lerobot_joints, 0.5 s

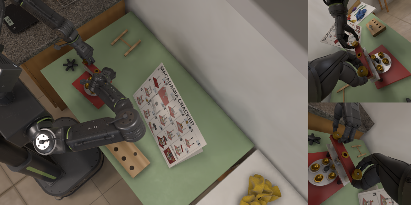R joints 114 37 -128 131 48 -47 80, 429 -65 168, -1 -1 -100, 84 54 -2, 32, tips 12 17 104, 21 61 105, 5 62 106, -8 35 47, -18 35 43. L joints 116 43 -133 122 102 -24 -12, 421 80 165, 0 2 -100, -24 97 2, 29, tips 13 -19 104, 20 -60 105, 5 -61 105, -8 -35 47, -18 -35 43. Torso joints 741. Base. Camera 155 -612 1550, 25 21 -94, 74 -67 4
{"right_j1.pos": 113.7, "right_j2.pos": 37.4, "right_j3.pos": -127.6, "right_j4.pos": 131.2, "right_j5.pos": 48.1, "right_j6.pos": -46.7, "right_j7.pos": 80.3, "right_grip.pos": 40, "right_thumb_x.pos": 12.4, "right_thumb_y.pos": 17.2, "right_thumb_z.pos": 104.4, "right_index_x.pos": 20.6, "right_index_y.pos": 61.4, "right_index_z.pos": 105.5, "right_middle_x.pos": 5.2, "right_middle_y.pos": 62.5, "right_middle_z.pos": 106.1, "right_ring_x.pos": -7.9, "right_ring_y.pos": 34.7, "right_ring_z.pos": 47.1, "right_little_x.pos": -18.2, "right_little_y.pos": 34.6, "right_little_z.pos": 43.1, "left_j1.pos": 116.0, "left_j2.pos": 43.0, "left_j3.pos": -132.6, "left_j4.pos": 121.6, "left_j5.pos": 101.9, "left_j6.pos": -24.2, "left_j7.pos": -11.8, "left_grip.pos": 37, "left_thumb_x.pos": 13.1, "left_thumb_y.pos": -18.8, "left_thumb_z.pos": 104.3, "left_index_x.pos": 20.0, "left_index_y.pos": -60.3, "left_index_z.pos": 105.5, "left_middle_x.pos": 5.1, "left_middle_y.pos": -61.4, "left_middle_z.pos": 105.4, "left_ring_x.pos": -8.3, "left_ring_y.pos": -34.7, "left_ring_z.pos": 47.3, "left_little_x.pos": -18.0, "left_little_y.pos": -34.7, "left_little_z.pos": 43.0, "t1.pos": 740.8, "forward.pos": 0.0, "left.pos": 0.0, "turn_left.pos": 0.0}

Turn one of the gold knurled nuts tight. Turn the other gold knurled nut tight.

{"right_j1.pos": 119.8, "right_j2.pos": 37.4, "right_j3.pos": -136.9, "right_j4.pos": 121.3, "right_j5.pos": 94.1, "right_j6.pos": -18.2, "right_j7.pos": 4.8, "right_grip.pos": 41, "right_thumb_x.pos": 12.0, "right_thumb_y.pos": 16.1, "right_thumb_z.pos": 104.4, "right_index_x.pos": 19.6, "right_index_y.pos": 61.9, "right_index_z.pos": 105.5, "right_middle_x.pos": 5.2, "right_middle_y.pos": 62.5, "right_middle_z.pos": 105.1, "right_ring_x.pos": -8.3, "right_ring_y.pos": 32.8, "right_ring_z.pos": 53.6, "right_little_x.pos": -17.4, "right_little_y.pos": 33.3, "right_little_z.pos": 48.3, "left_j1.pos": 109.0, "left_j2.pos": 45.9, "left_j3.pos": -123.2, "left_j4.pos": 133.2, "left_j5.pos": 50.1, "left_j6.pos": -45.0, "left_j7.pos": 65.6, "left_grip.pos": 38, "left_thumb_x.pos": 13.1, "left_thumb_y.pos": -17.3, "left_thumb_z.pos": 104.3, "left_index_x.pos": 19.8, "left_index_y.pos": -60.5, "left_index_z.pos": 105.4, "left_middle_x.pos": 5.1, "left_middle_y.pos": -61.5, "left_middle_z.pos": 105.3, "left_ring_x.pos": -8.2, "left_ring_y.pos": -33.6, "left_ring_z.pos": 52.6, "left_little_x.pos": -18.2, "left_little_y.pos": -32.7, "left_little_z.pos": 48.1, "t1.pos": 739.8, "forward.pos": 0.0, "left.pos": 0.0, "turn_left.pos": 0.0}
